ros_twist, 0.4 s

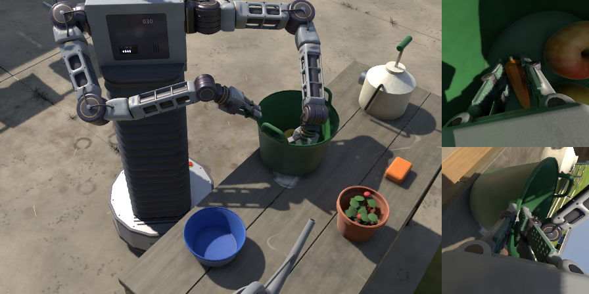R 317 421 214, -4 81 -58, 13 58 80, 7. L 406 583 29, 6 -17 -98, -74 -67 7, 29. Camera 1501 167 1271, -69 7 -72, 9 100 2

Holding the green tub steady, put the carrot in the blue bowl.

right_twist: {linear: {x: 0.000, y: 0.000, z: 0.000}, angular: {x: 0.00, y: 0.00, z: 0.00}}
right_gripper: {position: 0.000}
left_twist: {linear: {x: -0.001, y: 0.004, z: 0.044}, angular: {x: 0.01, y: -0.01, z: 0.02}}
left_gripper: {position: 0.024}
